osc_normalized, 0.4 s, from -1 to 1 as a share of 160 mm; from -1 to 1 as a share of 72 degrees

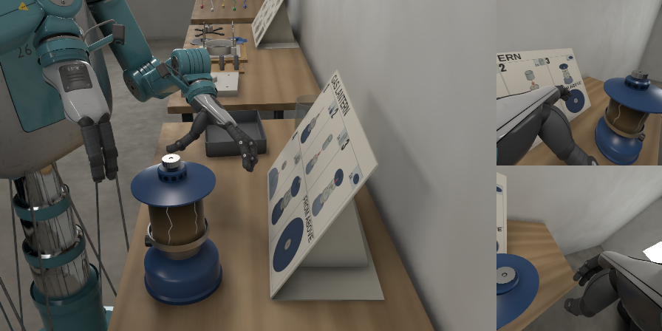R 424 -226 284, 0 0 -100, 76 -65 0, 36, tips 15 22 124, 24 72 125, 6 73 125. L 446 19 162, 0 -66 -75, -100 0 0, 96, tips 15 36 106, 21 -130 107, 4 -130 108. Base. Camera 858 -667 608, -37 79 -49, 91 42 -2

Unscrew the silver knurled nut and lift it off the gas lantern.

[0.116, 0.372, 0.197, -0.006, -0.001, -0.225, 0.20, 0.000, -0.014, 0.002, 0.000, 0.006, 0.001, 0.000, 0.000, 0.000, 0.068, -0.146, -0.125, -0.216, 0.000, -0.004, -1.00, 0.000, 0.000, 0.000, 0.000, 0.000, 0.000, 0.000, 0.000, 0.000, 0.000, 0.000, 0.000]
